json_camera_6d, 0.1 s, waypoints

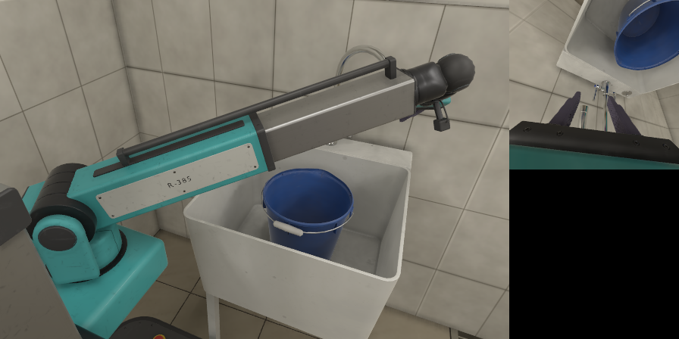R 368 -144 944, -8 17 98, -100 4 -9, 65. Camera 1483, 0 -82 -57
{"arm": {"position": [0.368, -0.144, 0.944], "rotation": [0.051, 0.985, -0.167, -0.995, 0.036, -0.091], "gripper": 0.065}}

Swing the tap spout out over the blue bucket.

{"arm": {"position": [0.389, -0.189, 0.926], "rotation": [0.059, 0.997, 0.040, -0.993, 0.062, -0.096], "gripper": 0.069}}
